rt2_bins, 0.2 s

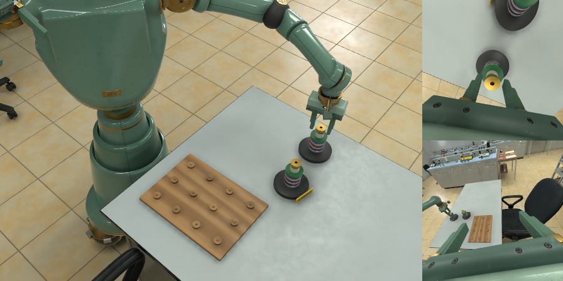R 411 -130 580, 59 65 -48, 75 -66 4, 110. L 346 639 117, 1 0 -100, -62 -79 0, 44. Base. Camera 1210 119 1106, -66 12 -74, 19 98 0

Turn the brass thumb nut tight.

0 128 128 128 128 128 128 0 128 128 128 128 128 130 152 128 128 128
